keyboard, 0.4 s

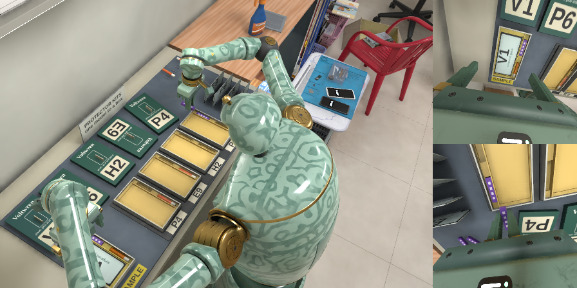R 8 1003 967, 0 100 0, -48 0 -88, 12. L -238 920 388, 1 100 -1, 50 1 86, 110. Base. Camera 1898, 8 78 62, 99 -11 0

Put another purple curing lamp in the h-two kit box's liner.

R> a3 f5 s84 e1 x4
